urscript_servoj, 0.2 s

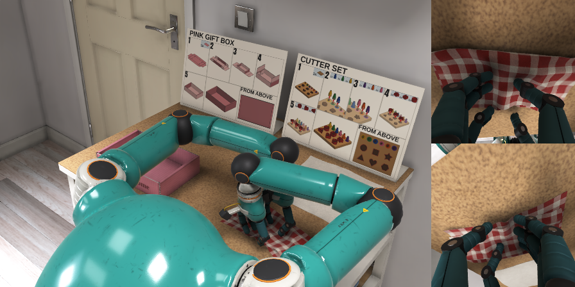R joints 116 37 -71 121 81 -97 42, 392 13 29, 19 -2 -98, 40 91 6, 35, tips 0 -27 145, 12 26 146, -12 25 146. L joints 113 40 -70 100 -89 95 -16, 462 0 17, -4 2 -100, -19 -98 -1, 35, tips 0 27 145, 12 -25 146, -12 -26 147. Torso joints 343. Base. Camera -402 -522 897, 65 55 -53, 65 -76 0
servoj([2.0205, 0.6536, -1.2468, 2.1171, 1.4207, -1.6932, 0.7379]) # right
rq_move(184) # right
set_thumb([0.000, -0.027, 0.145]) # right
set_index([0.012, 0.026, 0.146]) # right
set_middle([-0.012, 0.025, 0.146]) # right
servoj([1.9707, 0.6925, -1.2223, 1.7421, -1.5532, 1.6500, -0.2825]) # left
rq_move(185) # left
set_thumb([0.000, 0.027, 0.145]) # left
set_index([0.012, -0.025, 0.146]) # left
set_middle([-0.012, -0.026, 0.147]) # left
set_torso([0.343])
set_base([0.000, 0.000, 0.0000])

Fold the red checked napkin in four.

servoj([2.0192, 0.6579, -1.2462, 2.1092, 1.4195, -1.6913, 0.7257]) # right
set_index([0.012, 0.025, 0.146]) # right
servoj([1.9678, 0.6871, -1.2253, 1.7222, -1.5599, 1.6444, -0.2994]) # left
rq_move(182) # left
set_index([0.012, -0.026, 0.147]) # left
set_middle([-0.012, -0.025, 0.147]) # left
